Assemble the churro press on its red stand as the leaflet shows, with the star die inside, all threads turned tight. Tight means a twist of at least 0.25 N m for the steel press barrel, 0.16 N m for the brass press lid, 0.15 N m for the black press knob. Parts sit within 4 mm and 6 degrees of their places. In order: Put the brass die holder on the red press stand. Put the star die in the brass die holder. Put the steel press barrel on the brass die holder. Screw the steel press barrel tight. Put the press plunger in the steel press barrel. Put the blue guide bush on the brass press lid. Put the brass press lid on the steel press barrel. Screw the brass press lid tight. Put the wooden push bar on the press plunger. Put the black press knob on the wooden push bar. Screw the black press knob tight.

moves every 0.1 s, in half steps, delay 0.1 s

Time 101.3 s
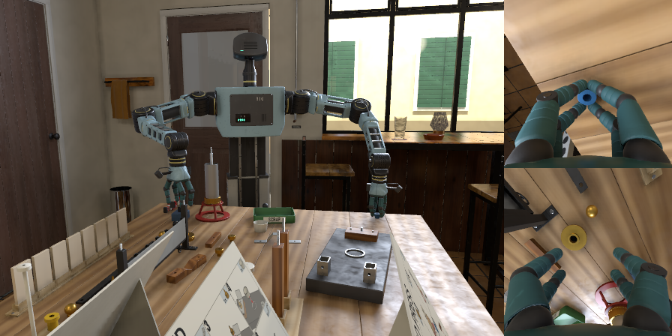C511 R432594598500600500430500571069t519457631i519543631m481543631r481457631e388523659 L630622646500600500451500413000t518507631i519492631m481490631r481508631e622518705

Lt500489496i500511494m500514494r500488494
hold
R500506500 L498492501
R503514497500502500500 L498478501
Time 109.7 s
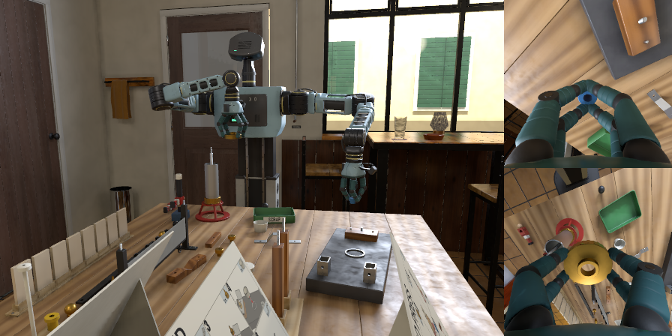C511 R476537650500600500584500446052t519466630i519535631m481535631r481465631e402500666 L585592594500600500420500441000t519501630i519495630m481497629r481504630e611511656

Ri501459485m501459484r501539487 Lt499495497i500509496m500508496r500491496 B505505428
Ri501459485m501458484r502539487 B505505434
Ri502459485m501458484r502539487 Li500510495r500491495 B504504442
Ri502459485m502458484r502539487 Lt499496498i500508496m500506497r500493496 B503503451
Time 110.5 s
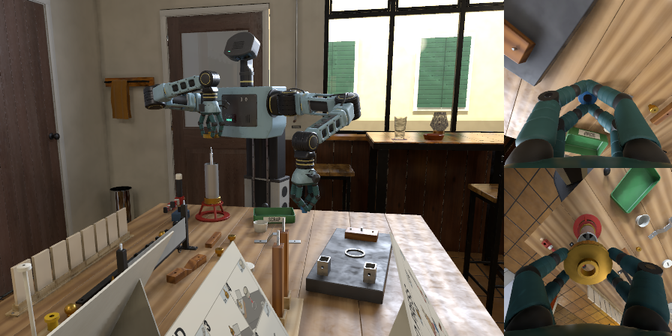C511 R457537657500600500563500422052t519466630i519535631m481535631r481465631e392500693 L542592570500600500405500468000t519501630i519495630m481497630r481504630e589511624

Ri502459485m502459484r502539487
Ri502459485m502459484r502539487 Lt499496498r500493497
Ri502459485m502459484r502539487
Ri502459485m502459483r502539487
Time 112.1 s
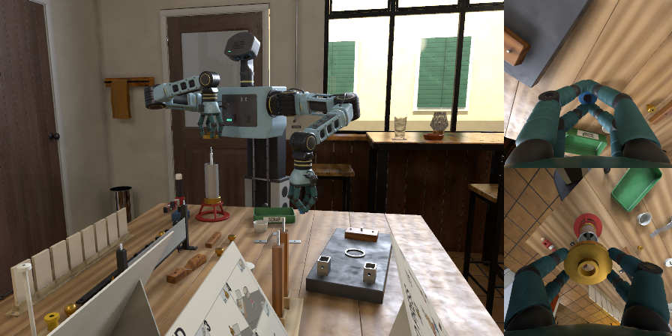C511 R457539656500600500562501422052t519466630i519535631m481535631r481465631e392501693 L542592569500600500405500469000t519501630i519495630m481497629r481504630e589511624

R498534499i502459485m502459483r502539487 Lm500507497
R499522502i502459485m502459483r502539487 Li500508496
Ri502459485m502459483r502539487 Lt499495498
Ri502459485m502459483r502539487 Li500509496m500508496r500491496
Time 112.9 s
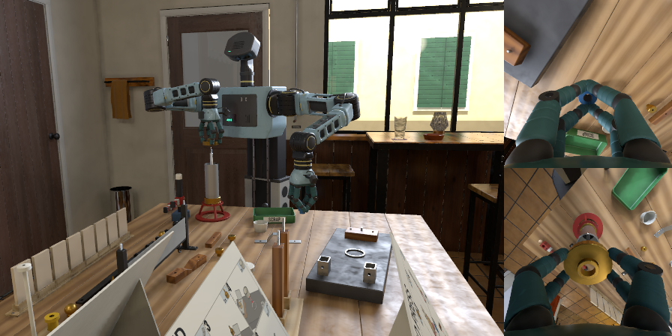C511 R457545656500600501561501421052t519466630i519535631m481535631r481465631e391503693 L542592569500600500405500469000t519501630i519495630m481497629r481504630e589511624

R497510503i502459485m502459483r502539487
R497524503i502459485m502459483r502539487
R497538503i502459485m502459483r502539487 Lt499496498i500508496m500506497r500492496
R499554504i502459485m502459483r502539487
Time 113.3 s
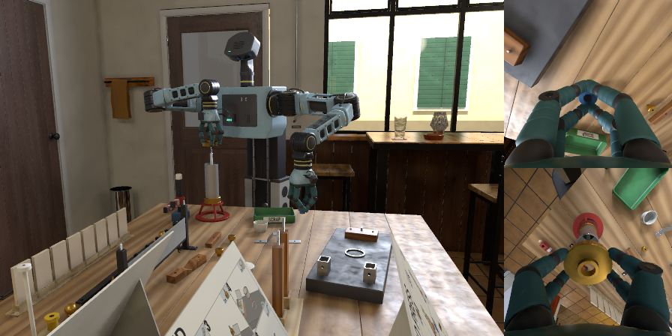C511 R456547656500600501561501421052t519466630i519535631m481535631r481465631e391505693 L542592569500600500405500469000t519501630i519495630m481497629r481504629e589511624

R499566504i502459485m502459483r502539487 Lm500507497
R501566504i502459485m502459483r502539487 Lt499495498
R501560504i502459485m502459483r502539487
R501546504i502459485m502459483r502539487 Li500509496m500508496
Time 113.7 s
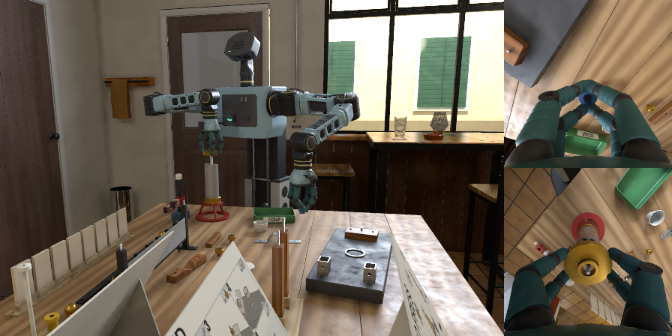C511 R456558656499600501561501421052t519466630i519535631m481535631r481465631e390510694 L542592569500600500405500469000t519501630i519495630m481497629r481504629e589511624

R499530504i502459485m502459483r502539487 Lr500491496
R499516504i502459485m502459483r502539487
Rt499526493i502459485m502459483r502539487 Lt499495497i500510495
Ri502459485m502459483r502539487 Lm500509495
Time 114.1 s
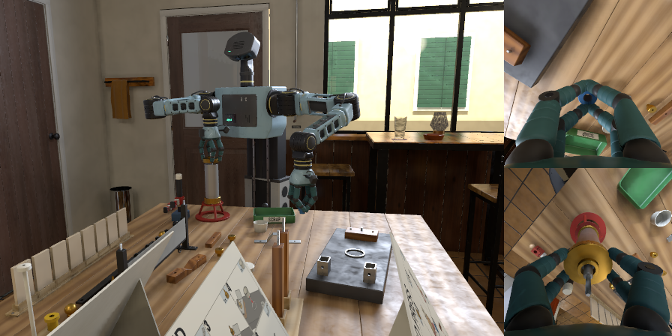C511 R456563656500600501561501421052t519466630i519535631m481535631r481465631e390512694 L542592569500600500405500469000t519501630i519495630m481497629r481504630e589511624

Ri502459485m502459483r502539487
Ri502459485m502459483r502539487
Ri502459485m502459483r502539487 Lm500508496
R499500502i502459485m502459483r502539487 Lt499497499i500506497m500504498r500494497
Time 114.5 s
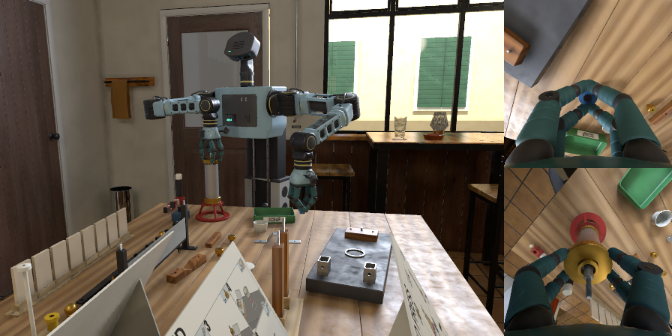C511 R456564656500600501561501421052t519466630i519535631m481535631r481465631e390512694 L542592569500600500405500469000t519501629i519495630m481497629r481504630e589511624

R499504502i502459485m502459483r502539487 Lm500505498
R499508502i502459485m502459483r502539487
R499512504i502459485m502459483r502539487
R499512504i502459485m502459483r503539487
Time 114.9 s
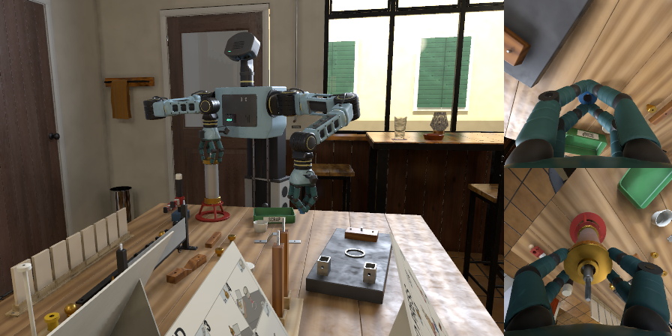C511 R456565656500600501561501421052t519466630i519535631m481535631r481465631e390513694 L542592569500600500405500469000t519501630i519495630m481497630r481504630e589511624

R501512504i502459485m502459483r503539487
Ri502459485m502459483r503539487
Ri502459485m502459483r503539487
Ri502459485m502459483r503539487 Lt499497498i500507497m500506497r500493497
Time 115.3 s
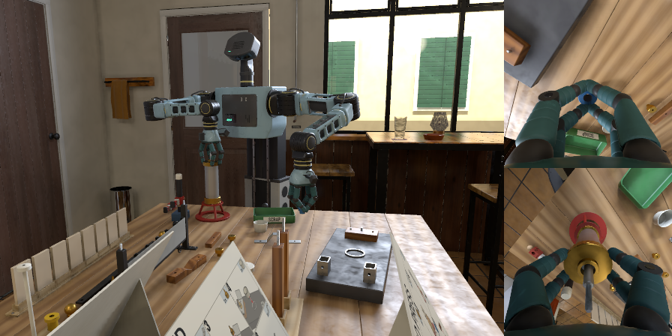C511 R456566656500600500561500421052t519466630i519535631m481535631r481465631e390514694 L542592569500600500405500469000t519501630i519495630m481497630r481504630e589511624

Ri502459485m502459483r503539487 Lt499496498
Ri503459485m502459483r503539487 Lm500507497
Ri503460485m502459483r503539487 Li500508496r500492496
R499502502500518500500i503460485m502459483r503539487 Li500507497m500506497r500493497
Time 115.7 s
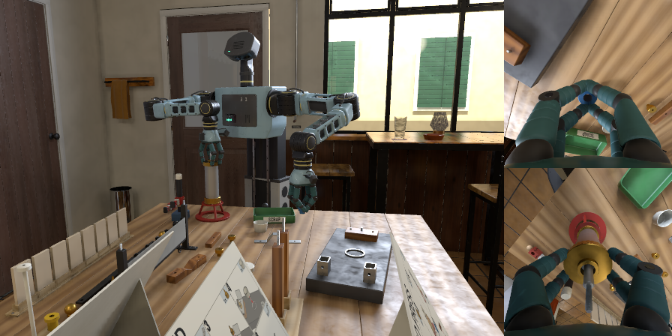C511 R456566656500600500561500421052t519466630i519535631m481535631r481465631e390514694 L542592569500600500405500469000t519501630i519495630m481497630r481504630e589511624

R499504502500542500500i503460485m502459483r503539487 Lt499497498i500506497m500505497r500494497
R501504502500578500500i503460485m502459483r503539487
R501504502502612501500i503460485m502459483r503539487 Lt499497499
R501504502502636501500i503460485m502459483r503539487 Li500507497
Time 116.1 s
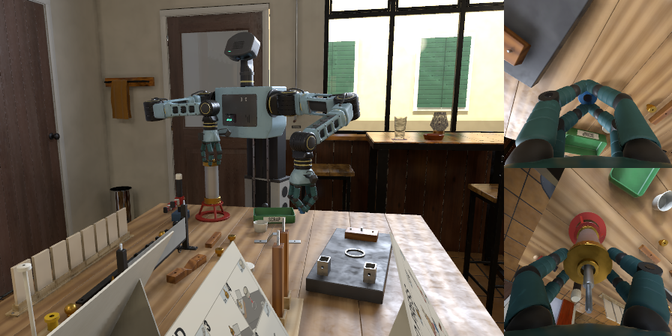C511 R456567656500600500529500404052t519466630i519534631m481535631r481465631e390514694 L542592569500600500405500469000t519501629i519495630m481497629r481504630e589511624

R502504501502648501500i503460485m502459483r503539487 Lt499497499m500506497r500493497
R500504500500652500500i503460485m502459483r503539487
R500504500500654500500i503460485m502459483r503540487
R499504502500654500500i503460485m502459483r503540487
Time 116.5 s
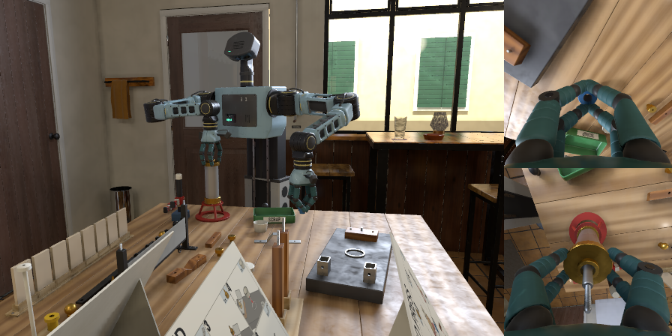C511 R456567655500600500448500415052t519466630i519534631m481535631r481465631e391516694 L542592569500600500405500469000t519501630i519495630m481497629r481504630e589511624

R500504500500654500500i503460485m503459483r503539487 Lt499496498
R500504500501654498500i503460485m503459483r503540487
R498504499501654498500i503460485m503459483r503540487 Li500508496m500507497
R498504501501654498500i503460485m503459483r503539487
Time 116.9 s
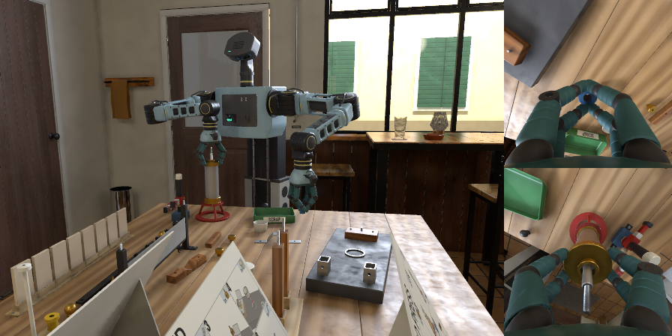C511 R456567655500600500401500485052t519466630i519534631m481535631r481465631e391518694 L542592569500600500405500469000t519501630i519495630m481497629r481504630e589511624

R498504501500654500500i503460485m503459483r503539487 Lr500492496
R498504501500654500500i503460485m503459483r503539487
R498504501500654500500i503460485m503459483r503539487
R498504501500654500500i503460485m503459483r503539487 Li500509496m500508496
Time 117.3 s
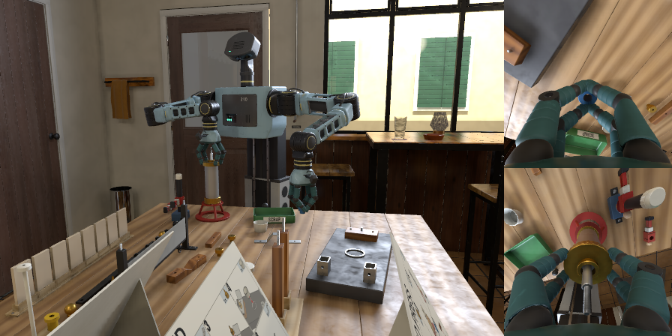C511 R456567655500600500425500566052t519466630i519535631m481535631r481465631e391520695 L542592569500600500405500469000t519501630i519495630m481497629r481504630e589511624

R498504501500654500500i503460485m503459483r503539487 Lt499495498
R497504503500654500500i503460485m503459483r503539487 Lr500491496
R497504503498654499500i503460485m503459483r503539487 Lt499495497
R497504503500654500500i503460485m503459483r503539487 Lm500507496r500492496
